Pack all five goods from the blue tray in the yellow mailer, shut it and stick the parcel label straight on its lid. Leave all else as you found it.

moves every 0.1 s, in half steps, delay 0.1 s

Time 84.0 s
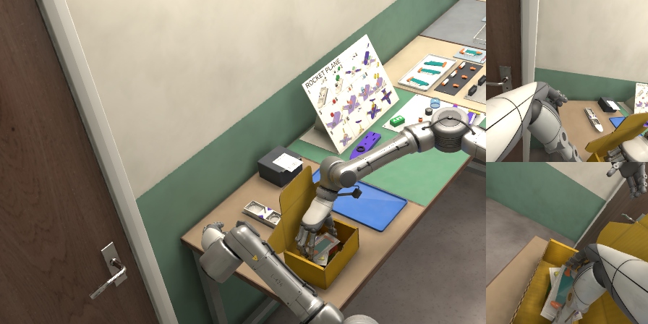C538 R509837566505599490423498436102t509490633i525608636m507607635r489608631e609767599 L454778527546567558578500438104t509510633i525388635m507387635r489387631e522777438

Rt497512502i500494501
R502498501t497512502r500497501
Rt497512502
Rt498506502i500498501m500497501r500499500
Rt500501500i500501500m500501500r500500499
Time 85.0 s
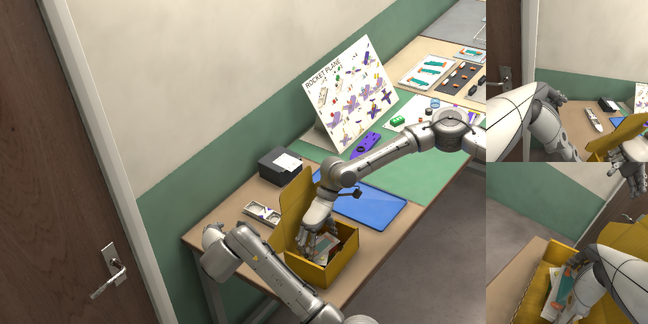C538 R509837566505599490423498436104t508487632i526609636m507609635r489609631e609767599 L454778526546567558578500438104t509510633i525388635m507387635r489387631e522777438

Rt499492495i500511493m500510496r500510497
Rt499493494i499512492r500509496
Rt500497498i500510494m500506497
Rt500501500i500504498
Rt500502502i500500502
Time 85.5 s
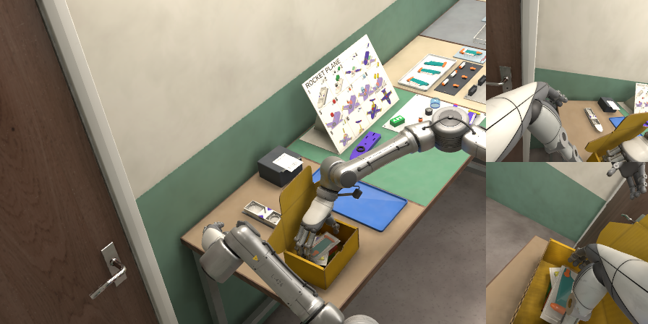C538 R509837566505599490423497436104t508481628i525621629m507619631r489620627e609767599 L454778526546567558578500438104t509510633i525388635m507387635r489387631e522777438

hold
hold
R503496499
R503494499
R505478498
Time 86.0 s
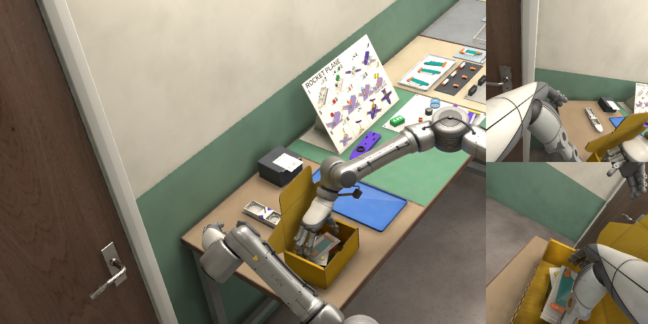C538 R509837566505599490423498436104t508483629i525620631m507620631r489620627e609767599 L454778526546567558578500438104t509510633i525388635m507387635r489387631e522777438

R511454493
R513436492
R514432490
R511446493e501474496
R508474496
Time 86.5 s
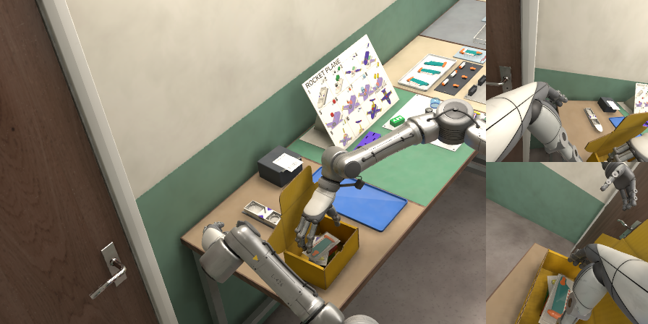C538 R511824564505599490423497436104t508483629i525620631m507620631r489620627e613759600 L454778526546567558578500438104t509510633i525388635m507387635r489387631e522776438

hold
hold
hold
Re494522500
R503498499e495550507
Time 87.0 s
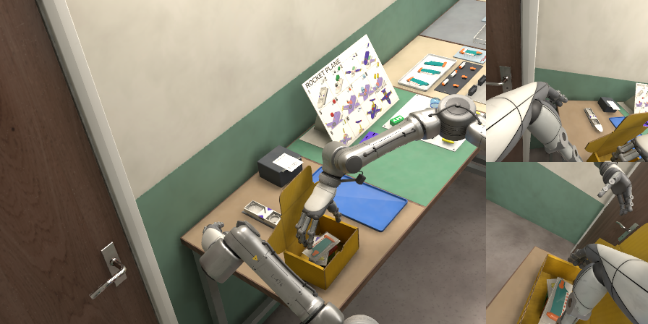C538 R512822564505599490423498436104t508483629i525620631m507620631r489620627e613759600 L454778527546567558578500438104t509510633i525388635m507387635r489387631e522777438

Re497570509
Re495576507
Re491582501 Le501494511
Re489584494 Le502494511
R503500499e487580489
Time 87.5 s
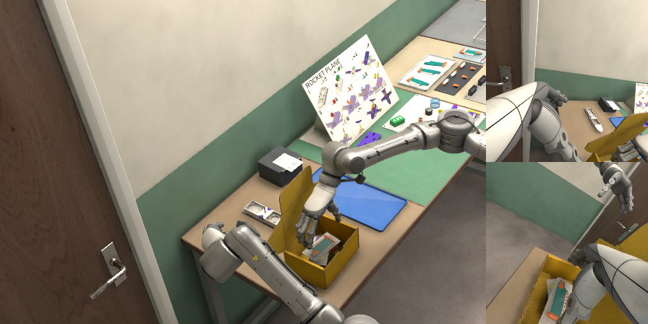C538 R512822564505599490423498436104t508483629i525620631m507620631r489620627e613778602 L454778527546567558578500438104t509510633i525388635m507387635r489387631e522777438

Re483580481
Re479578474
Re478580467
R503500499e480554472
Re487524483
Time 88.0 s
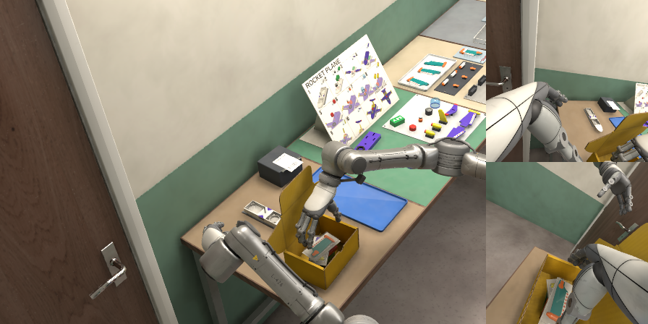C538 R512822564505599489423497436104t508483629i525620631m507620631r489620627e610798597 L454778526546567558578500438104t509510633i525388635m507387635r489387631e522776438

hold
hold
hold
R518478510492512499500t500504502i500495503m500497502r500497502 L525524519500498500500t500497501i500503501m500503500r500503500
R531458521484526499500t501507504i500492504m500494504r500494504 L543550540500496500500t501494501i500507501m500507500r500507500
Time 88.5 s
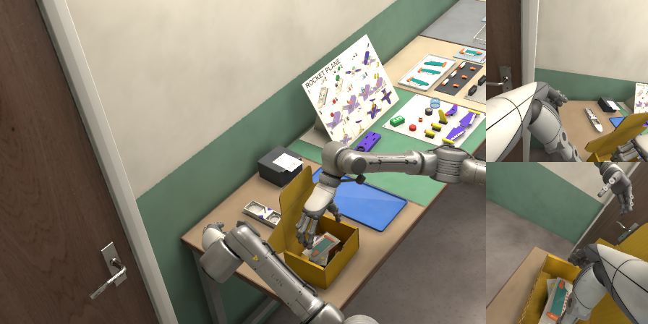C538 R512822564505599489423497437104t508483629i525620631m507620631r489620627e611798598 L454779527546567558578500438104t509510633i525388635m507387635r489387631e521779437

R535448527481532500500t501510504i500488504m500491504r500491504 L552564552500494500500t501491500i500510500m500510500r500510500
R536448525481532500500t502511503i500488502m500489502r500489502 L552560552500494500500t502490500i500510500m500511500r500511500
R536452525481532500500t502511501i500489500m500489500r500489501 L549560549500496500500t502491499i500509499m500511500r500511500
R536450525481530500500t501507500i500490499m500489500r500489500 L543558547500496500500t502491500i500509500m500511500r500511500
R536450523481530500500t500502500i500490500m500489500r500489500 L537550540t502490500i500510500m500511500r500511500
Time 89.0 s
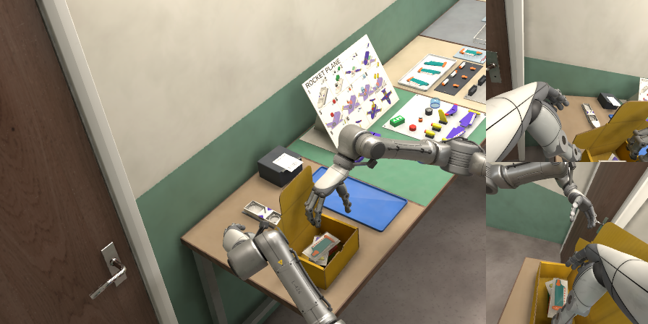C538 R520809571500596472408489463090t510498634i525602635m507605635r489606631e624799607 L466795540543567560581500442077t511496634i525402635m506403635r489402631e523797435

R536452523481530500500t500501500i500490500m500489500r500489500 L532540536t502489500i500511500m500511500r500511500
R534454524481532500500t501503500i500489500m500489500r500489500 L529536533t502489500i500511500m500511500r500511500
R531458528482532498500t501507500i500489500m500489500r500489500 L527534531t502489500i500511500m500511500r500511500
R523466531482530498500t502509500i500489500m500489500r500489500 L515522518t502490501i500511500m500511500r500511500
R517476538481530500500t502511500i500489500m500489500r500489500 L507506505t501491501i500511500m500511500r500511500
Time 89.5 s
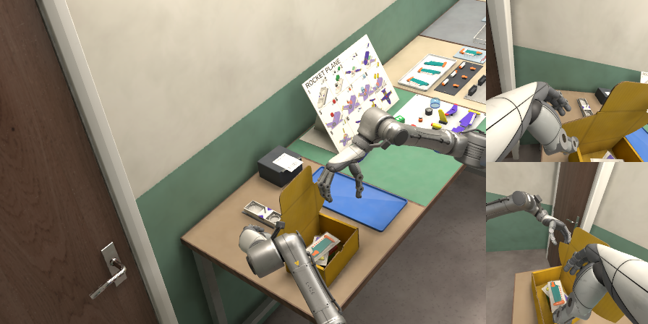C538 R529796577489590457401486494067t511504634i525586635m507588635r489588631e636799613 L474806550543567560582500442045t514480634i525419636m506420635r489419631e525804439

R508486543481530500500t502511500i500489500m500489500r500489500 Lt501491500i500505500m500505500r500505500
R503494547481530500500t502511500i500489500m500489500r500489500 Lt501495500i500506500m500505500r500505500
R497500552481532500500t502511500i500495500m500490500r500490500 L501498498t501495500i500504500m500503500r500503500
R494506555482532498500t502511500i500495500m500495500r500495500 Lt500500499i500501500m500501500
R491510556483532500500t502511500i500498500m500496500r500497500 Lt501491498i500505499m500503499
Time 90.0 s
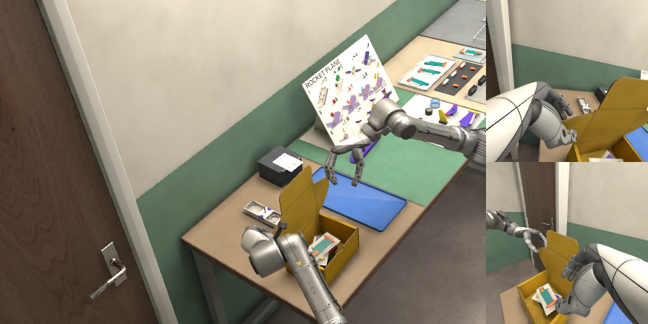C538 R529794590476581446404488525035t514520634i525571635m507571635r489572631e643802615 L474807550543567560582500442024t515470634i525430636m506430635r489429631e525804439

R491510556483532500500t502510500 Lt500499500i500501500m500501500
R491508556481532500500t500509498i499494498m500496499 Lt500497499i500503499
R492508554481532500500t500499500i500499500m499500500 Lt500490497i499506498m500504499
R491512550483532500500t500500501i500501500m500501500 Lt500501501i500499500m501500500
R488514540485530499500t500503500i501500500m500499500 Lm500499500
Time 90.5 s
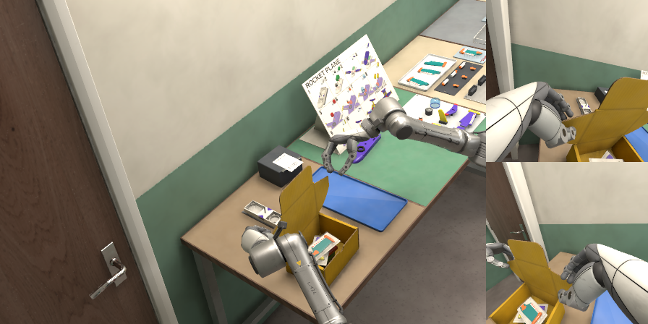C538 R525797606460571442416496554021t515531633i524567635m506568635r489570631e646806615 L474807550543567560582500442012t517462632i524435634m506433635r489430631e525804439

R480522521487522500500t502519495i499491497m500495498
R473534497494514500500t500501500i500501500m500500501
R470540477498506499500i500504501m500502501
R471538467
R483522475
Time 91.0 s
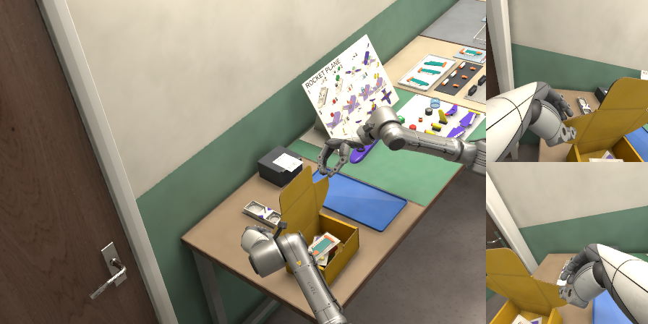C538 R518805607452567443424501565018t516534634i525568635m506568635r489570631e642812611 L474807550543567560582500442021t516468635i525431635m506430635r489430631e525804439

hold
hold
hold
R501498498
hold
L501498496
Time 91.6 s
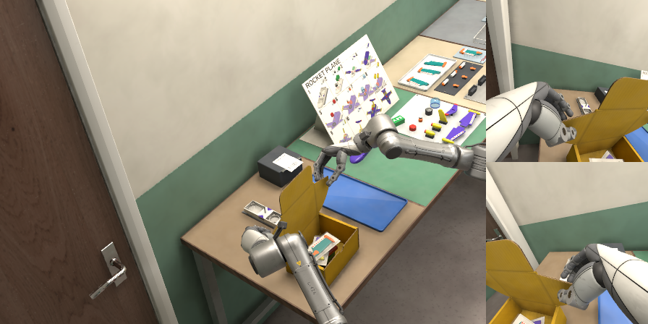C538 R517807606452567444424501565021t516532634i525569635m506569635r489570631e641813611 L474807550543567560582500442021t516468635i525431635m506430635r489430631e525804439

R499496496
hold
hold
hold
Rt500503500i500498500m500496500r500496500 Lt501495500i500503500m500503500r500503500
Rt501504500i500496500m500495500r500495500 L501498498501498498500t501494500i500504500m500505500r500505500
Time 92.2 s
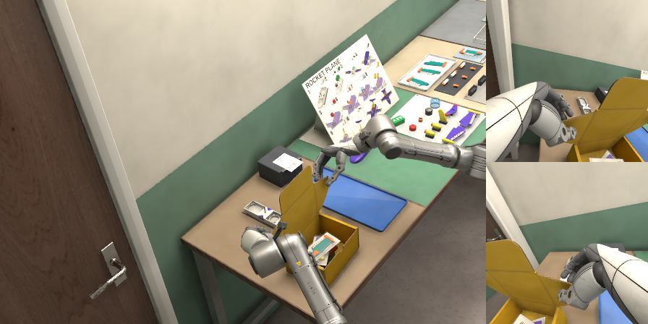C538 R516807605452567444424501565020t516532634i525569635m506568635r489569631e641813611 L474807550543567560582500442020t516467635i525431635m506431635r489430631e525804439

R500498500t501504500m500495500r500495500 Lt501494500i500504500r500505500
Rt501504500i500496500m500495500r500495500 Lt501495500i500504500m500505500r500505500
Ri500496500m500495500r500495500 Lt501495500i500504500m500505500r500505500
Rt500503500i500496500m500495500r500495500 Lt501495500i500504500m500505500r500505500
Rt501503500i500496500m500494499r500495500 Lt501495500i500505500m500505500r500505500
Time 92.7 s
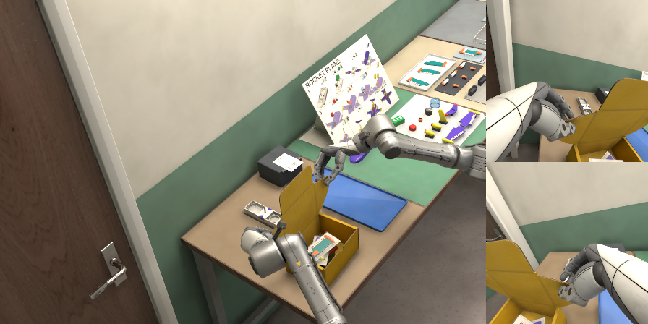C538 R516807606452567444424501565007t516538634i525563635m506560636r489561631e641813611 L474807550543567561582499443004t517459635i525438635m506439635r489439631e525804439

R503496497500502500500t501503500i500496500m500495499r500495500 L503498497499498502500t501495500i500505500m500505500r500505500
R510498491500516500500t501504500i500496500m500496500r500496500 L510498491499484502500t500500499i500505500m500503500r500501500
R516498484500530500500t500499500i500495500m500501500 L519498488500470500500t501496499i500501500m500501500r500501499
R518498479500536500500t500501500m500499500 L524498485500464500500t501491497i499502499m500501499r500502499
R516498478500538500500t501505498i500499499m500498499 L524498487500464500500i499501499r500502499
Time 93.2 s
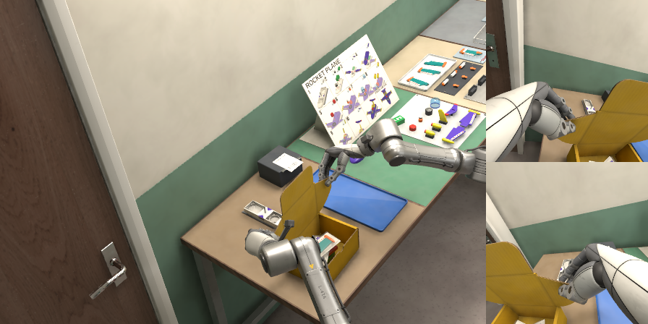C538 R519807604443567453437501578002t517538635i525556635m507557635r489557632e642817610 L476807549531568567591500459000t517458635i525442635m506441636r489440632e526809434

R514498477500538500500t501507498i499500499r500498499 L524498491500464500500
R513498475500538500500t501508498i499500499m500497499r500497499 L525498494502462501500t501492498i500502499m500503499e512528502
R511498474500538500500t501507499 L527500495502462501500t501493498
R509498474500538500500t500506499i500499500 L527500497501464498500t501493498m500503498
R506500470500538500500t500506499r500496498e458512475 L526500498501464498500t501493498
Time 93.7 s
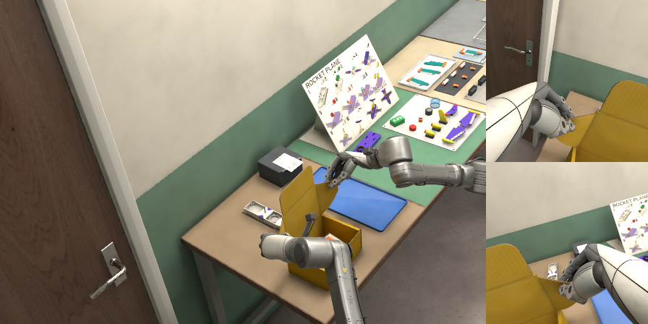C538 R522806600430567476468500595000t517541635i524557635m507557636r489558632e637824604 L481807547506567574600500492000t517457635i525441635m507441636r489439632e529817434

R504500472500538500500t500505498m499496498 L527500501500462500500
R504500472500538500500 L528500504500462500500
R502502471500536500500 L527500503500466500500
R498502468501522498500t500506498i500498499r500499500 L530500506500478500500
R497500465 L532500511
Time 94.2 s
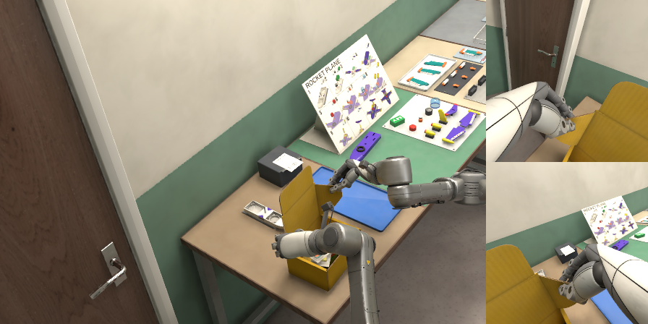C538 R523806594425566499498500600000t517541634i524557635m506556635r489556631e626826597 L486807547484567573598500522000t517456635i525441635m507441635r489441631e533822443

R495502465 L533500514
R493504464500500500500t500505499m500498499r500499500e481500487 L533502516e504502514
R493506464501500503500 L533506514501502503500e505504510
R495510465 L534510512503502503500t500494498m500501500
R502516465503498503500t500506498m501500500 L536516506503502503500
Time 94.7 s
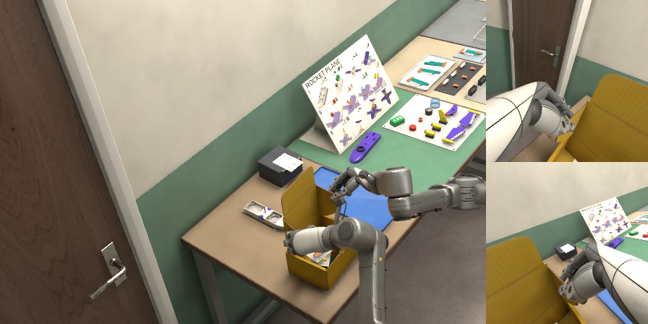C538 R522807586424565501500499600003t517539635i525561636m506555635r489555631e622827594 L494807549481565573597502523002t517457635i525436636m507441635r489442631e535824445

R506524464504496506500 L537524502504502506500
R511532468506496506500 L535530497506504508500
R514536471506496506500 L530534493504506508500m500501500
R515538476506496506500 L526538492504506506500
R514540479506494506500t501508498m499498500r500499500 L524540491506504506500e517534470
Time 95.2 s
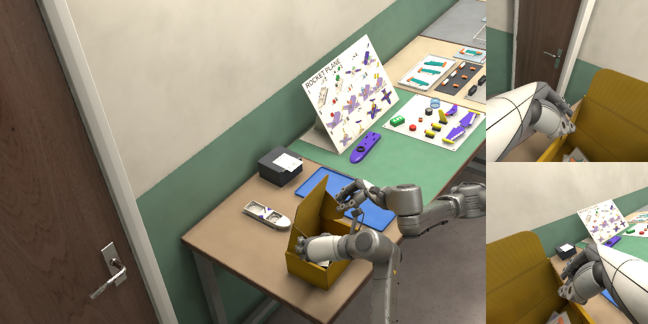C538 R526814580420560505501493600008t516538635i526565637m507558636r489555631e627834591 L501813546476560576597507524007t517459635i526432638m507440636r489442631e539833440

R514540484504494506500 L520540492506504506500
R513540488504496506500e533522503 L516540491504506506500
R510536491504496506500 L511536491502506505500
R508530494503496503500 L506532494502504505500
R506520496502496501500 L503520497
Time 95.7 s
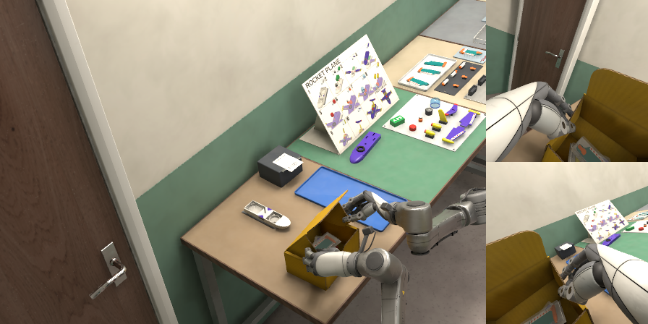C538 R530822578416554507501488599007t516538635i526564637m506557636r489554631e635840591 L504822543473554580596512524006t517459635i526433637m507440636r489442631e543841433

hold
hold
L503502503
Lt502494499i498509498
Lt501498500i499503500
L502502501t500501500i500499500m500499500
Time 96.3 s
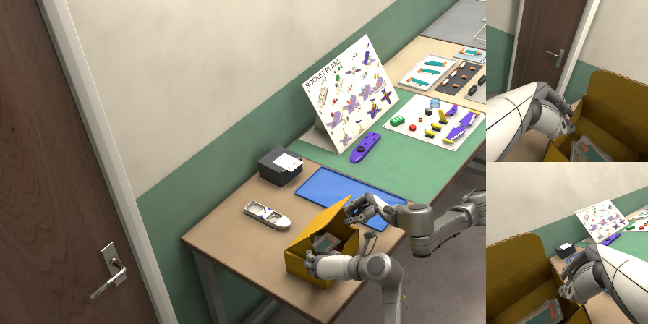C538 R531823578416554507500488599006t516538635i526564637m506557636r489554631e636841592 L504822543473554580596513524007t517460636i526433638m507441636r489442631e544842432

L503500499r500499500
Li500499499m500498500r500498500
L501498496t500501500m500498500
L503494491t500503500i500498500m500496500r500496500
L504484470t499507499i500497499m500494500r500493500
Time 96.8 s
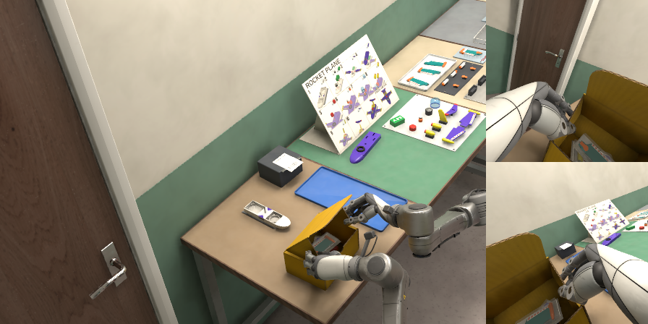C538 R530823578416554507500488599006t516538635i526564637m506557636r489554631e636841592 L504822542474554580596513523011t517461636i526430637m507438636r489440631e544842431

L504470451t499508499i499495498m500492499r500490500e488490462
L497462446496504501500t499510499i499494498m500491499r500489500
L487458453489510502500t498510499i499493499m500490499r500489500
Rt502507498i498491497m500497498r500499500 L478452467482518504500t498510500i500492500m500490500r500489500
L471450475475524506500t498510500i500491500m500489500r500489500
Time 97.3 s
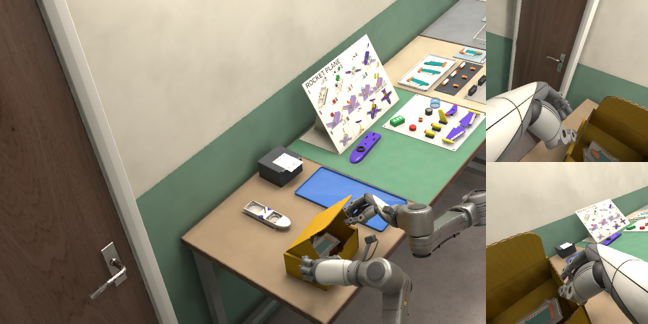C538 R530823578416554506500488599005t516538635i526563637m506556636r489554631e636841592 L502813531479560577598516515036t514475634i525421635m507424635r489424631e538834421

L469448481472526507500t498511500i500490500m500489500r500488500e451414464
L469448485472524507500t498511499i500490500m500489500r500488500
R501500498 L474450495472524507500t498511499i500489500m500489500r500489500
Rt503507498m500499499r500499500 L479454505472526507500t498511500i500489500m500489500r500489500
Rt503507499m500499500 L485456518472526507500t498511500i500489500m500489500r500489500
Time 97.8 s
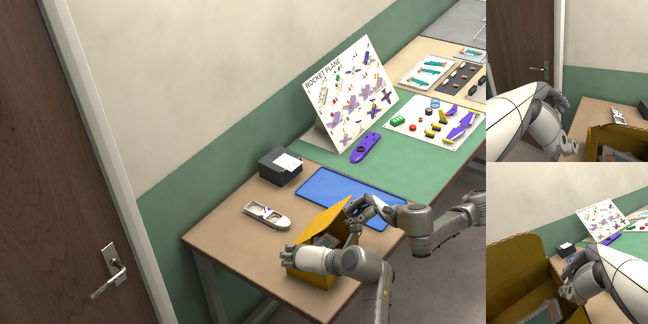C538 R530823578416554506500488599005t516538635i526563636m506556635r489553631e636841591 L495801528491578563597522487069t512491634i525405636m507407635r489406631e527812415

Rt503507499 L490460528472524507500t498511500i500489500m499489500r500489500
Rt503507498 L497464539472524507500t499508500i500493500
Rt503507498r500499500 L502466549472524507500i500498500m500495500
Rt503507498 L504466554472524507500m500498500
Rt503507498 L508468556474524508500
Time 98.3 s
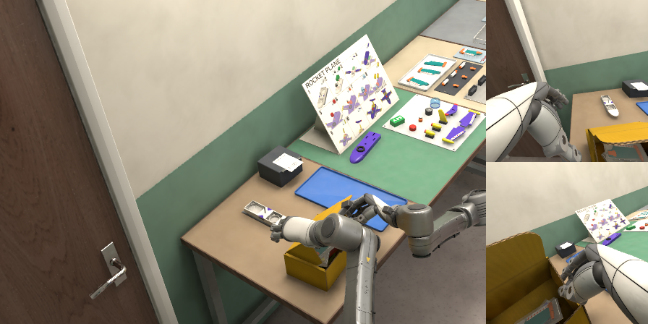C538 R530823577416554506500488599005t516538635i526563636m506556636r489552631e636841591 L494793538498591541589520459091t510503634i525395636m506395635r489395631e522793427

Rt503507498 L511472555474524508500
Rt503507498 L516476556474524508500
Rt503507498 L527482569477522507500e511446578
Rt503507498 L542490580478520507500e518452589
Rt503507499e500500500 L557498587481518506500e526462596
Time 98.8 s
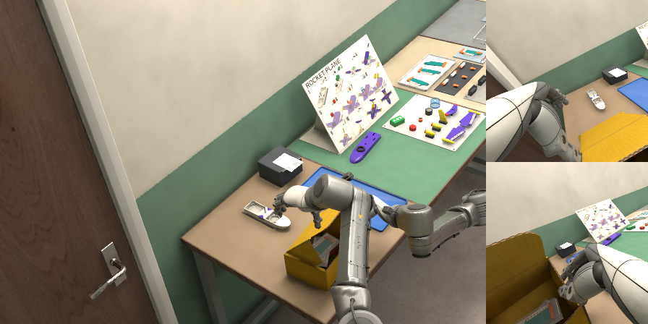C538 R530823577416554506500488599005t516538635i525562636m506556636r489551631e636840591 L499788555499598519576513437091t510503634i525395636m506395635r489395631e523778448

Rt503507499 L564506590481518506500
Rt503508499 L567510589483518505500
Rt503508498 L562510583485516506500
Rt503508498 L540506550490508503500
Rt503507498 L516500516
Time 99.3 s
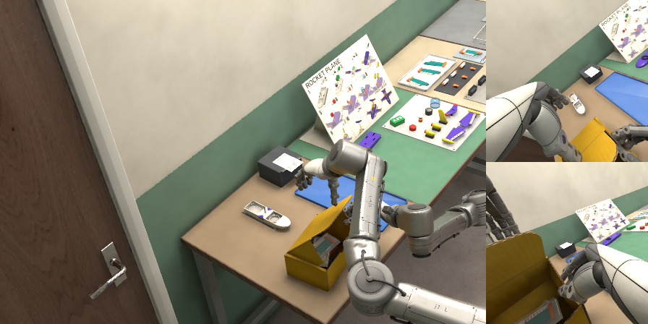C538 R530823578416554506500488599004t517539635i525562636m506556636r489551631e636841591 L514790576497600503566505425091t510503634i525395636m506395635r489395631e533771471

Rt503507498 L501498496502500501500
Rt503507498
Rt502505499i499494498 L502500494
R503498499t501501500i500498500m500499500 L509510486500492500500
R503496497t500499500i500501500m500501500 L515518476500486500500
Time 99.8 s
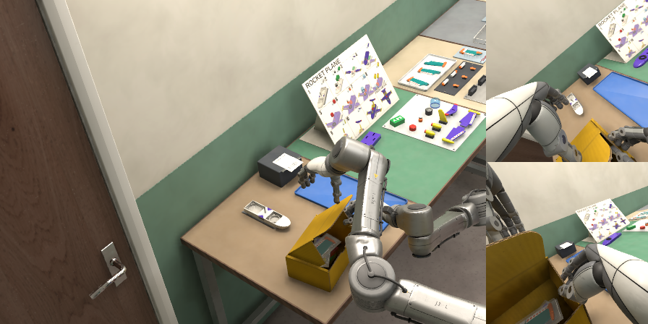C538 R530823578416554506499488599004t516539635i526562636m506556636r489551631e636841591 L515791575496600504568505427091t510503634i525395636m506395635r489395631e533772470

R503496497r500501500 L514514479
R503496497t500499500i500501500m500502500r500502500
Ri500501500m500502500
R505496498t500497500i500504500m500504500r500504500
R507494498t499494499i500506499m500508500r500509500
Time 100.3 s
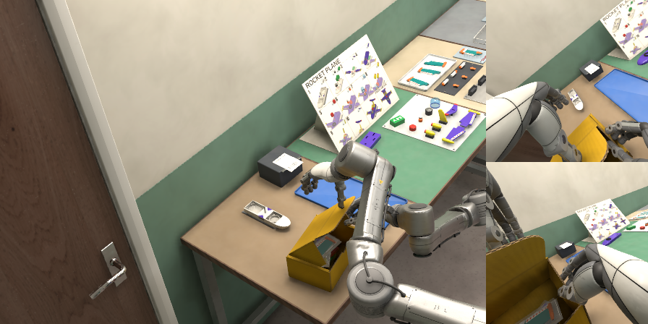C538 R531823577416554506499488599009t516536635i526564636m506558636r489554631e636841592 L517793573496600504571505429090t510502634i525395636m506395635r489395631e532773469

R511492499t499491498i499508499m500512499r500511500
R527484501t499491499i499509499m500513499r500514500 Lt500501499
R542474508t499491500i500509500m500513500r500515500e523492519
R540466526500494500500t498491500i500510500m500512500r500517500e537482534
R526466547498486499500t498490500i500510500m500511500r500515500e549474542
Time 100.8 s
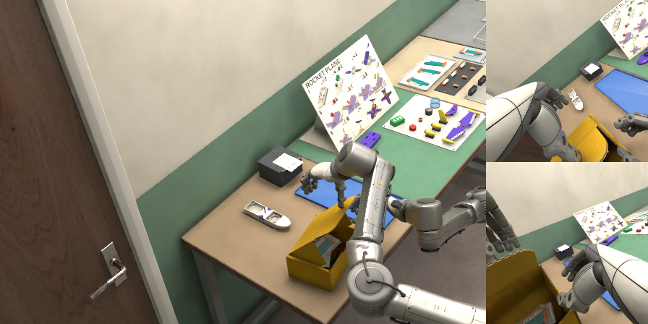C538 R538818580416554504497488599037t514524634i525578635m506577635r489574631e642839596 L517793573496600504571505429090t510502633i525395636m506395635r489395631e532773469

R501472570497478497500t498489500i500511500m500511500r500514500e556462551
R477476585495472496500t498489500i500511500m500511500r500512500e557448556 L504502495
R462478591495470496500t498489500i500511500m500511500r500511500 L520524484t500501500
R455480588495468496500t498489500i500511500m500511500r500511500 L538548471499500497500
R443490573495466496500t498489500i500511500m500511500r500511500 L542564466497498497500e489540477
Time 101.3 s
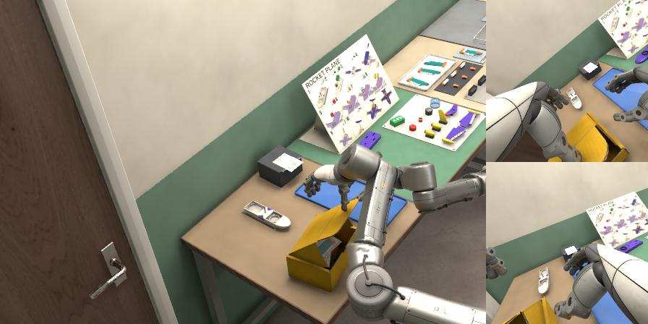C538 R532813601421558481472493596071t511507634i525595636m507594635r489594631e654826609 L521799571497600503571505429091t510503633i525395636m506395635r489395631e530778466

R430500554494466498500t498489500i500511500m500511500r500511500 L538570471
R418512535494466498500t498489500i500511500m500511500r500511500 L532574475497500497500t500501501
R408522521495468496500t498490499i500509500m500511500r500510500e441460501 L527578478
R402528513495468496500t499494499i500506499r500507500e425454495 L521580482497500497500
R402530508495468496500i500502500 L517578487
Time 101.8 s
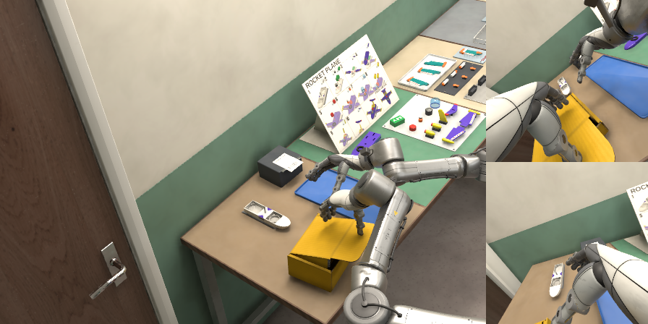C538 R510817610433558454443500582104t509491633i525611635m507611635r489611632e644814611 L529819565499600501571501430092t510504634i525395636m506395635r489395631e529790461

R404530501495468496500 L512562489503502503500
R415528496497470497500 L507542492510502508500t500499500
R448516492498482499500 L505526493514500513500t500497500i500502500m500502500
R481504493500494500500 L504518495516500516500t500489501i499506501m500504500
L501518496517500519500t500482501i499510501m500506500
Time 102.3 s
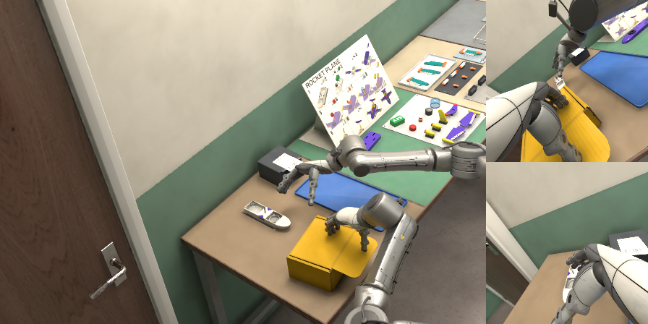C538 R493823609446557438427504568104t509490633i525612635m507612635r489612632e627805607 L530829564490599509570514430090t510503634i525397636m506395635r489395631e529800456

L498518499518500517500t500485502i500507501m500505501
L496518501516500514500t500490501i500503501m500502501e501528484
R499500497 L494518500514500513500t499496500i500499500e503526486
L494516500509500510500t499499499m500498500e503520491
L498508499506500506500t499502499i500498499
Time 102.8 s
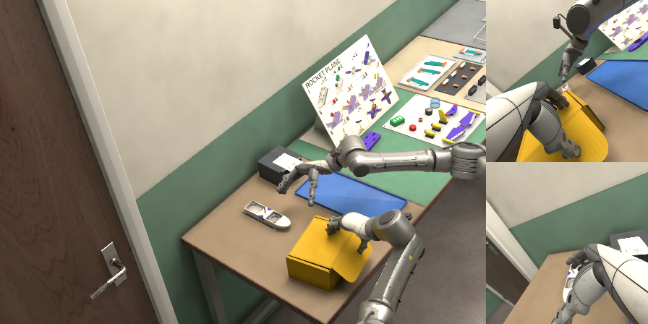C538 R493823609446558439427504568104t509490633i525612635m507612635r489612632e627805607 L530832564477595523567532433079t511495635i525400636m506398635r489395631e529806452

L510484489508500507500t499504500
L527454476513500511500t499504500i500497500m500499500
L539434467514500513500t499505499i500498499r500501500
L544430464514498515500t499506499i500497500m500498500r500499500e492484493
L545436467514498515500t499504499
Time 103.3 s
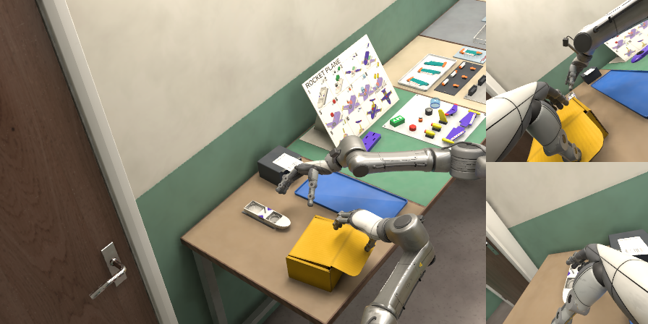C538 R493823609446558439427504568104t509490633i525612635m507612635r489612632e627805607 L536820559468589532563546437088t510501634i525397635m506396635r489395631e528806450

L540448469512500513500r500499500
L524468479
L510486491501500503500
hold
hold
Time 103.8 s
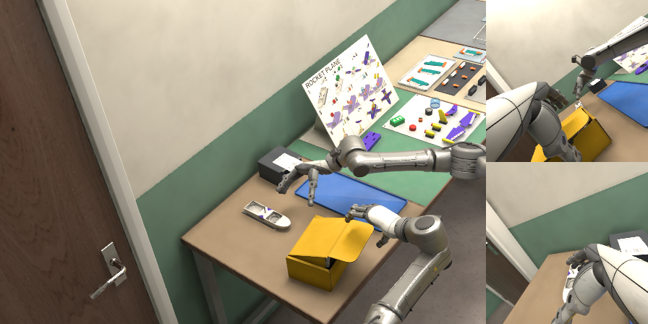C538 R493823609446558439427504568104t509490633i525612635m507612635r489612632e627806607 L542813555462585537560553440091t510503634i525395636m506395635r489394631e528805450

hold
hold
R503496497
R504496495
hold
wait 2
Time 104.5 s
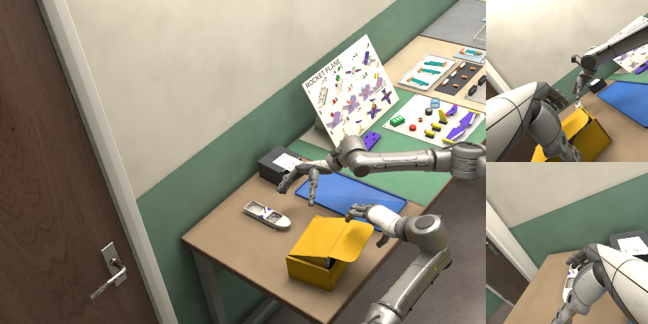C538 R493823609446558439427504568104t509490633i525612635m507612635r489612632e627806607 L542813555462585537560553440091t510503634i525395636m506395635r489394631e528805450

R471514469499486497500 L490488509496494494500
R445530439499474497500 L485478520489488488500
R440538418499474497500 L487482514491490490500
R459540418499480497500 L494492504
R486528436498488499500 L495498502
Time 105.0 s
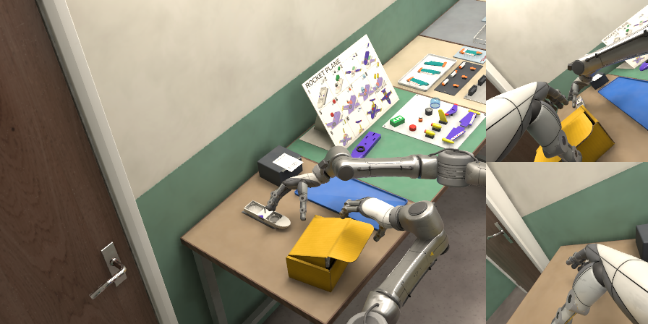C538 R483831594459557429416507554104t509490633i525612635m507612635r489612632e613806597 L539811558466589530567545441091t510503634i525395636m506395635r489394631e529801455

R509514461500494500500 L487502506e498496495
R514506484 L483504511
L481504512
R503500497 L476504513
L470504513t500497501
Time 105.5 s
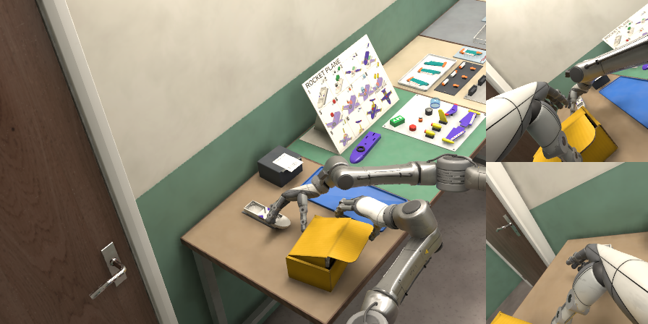C538 R484833589461557428415507552101t509495634i525612635m507612635r489612632e614808597 L535812562466589530567545441095t509507633i525395636m506395635r489394631e529801455

L469504515t501494501
Rt499493498 L469506517t501492502
Rt499491497 L469506517t501490502
Rt499489497 L469506515t502489502e499500497
Rt499489497 L472506514t502488502e498494499
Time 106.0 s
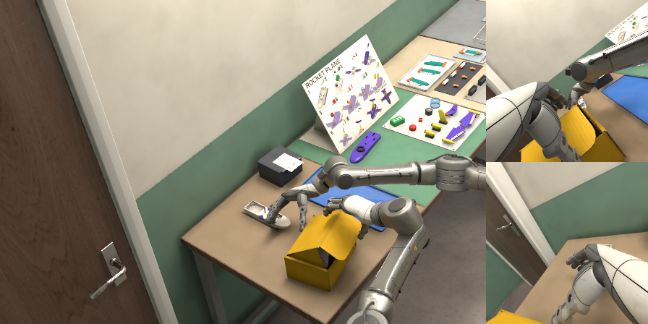C538 R484833589461557428415507552100t510495634i525612635m507612635r489612632e614808597 L527814566466589529567545441095t509506633i525395636m506395635r489394631e529800455

L474506514e500500500
Rt499490497 L476504515t501491501e501502503
L476504513
L475504512
L476504513t501496501
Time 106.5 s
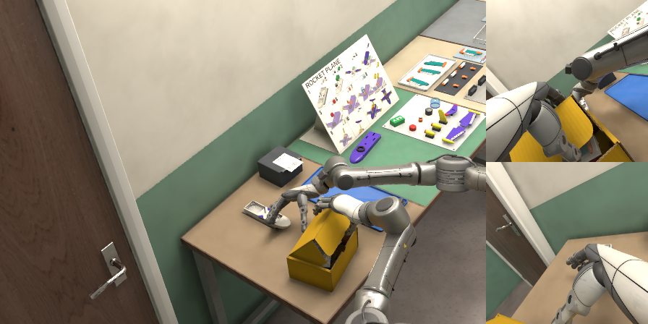C538 R484834589461557428415507552104t509489633i525612635m507612635r489612632e614808597 L520816570466589530567545441088t510499634i525395636m506395635r489394631e529800456

L485502506t500497501
Lt500498501
Rt499496498 Lt500498500
L501498498t500499500
Rt500497499 L501500498499500497500
